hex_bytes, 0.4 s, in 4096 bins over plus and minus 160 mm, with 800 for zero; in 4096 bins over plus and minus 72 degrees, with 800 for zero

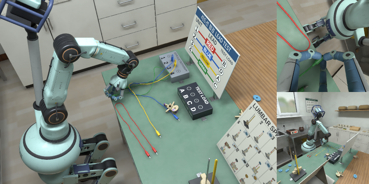R -280 1291 1126, -51 83 -24, -73 -27 62, 7, tips 0 -13 132, 8 5 131, -11 7 133. Base. Camera 1322, -7 74 66, 100 10 0

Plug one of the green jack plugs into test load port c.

6C58207DE78C777907FFF80080080080D80180C80C7F37FF800800800
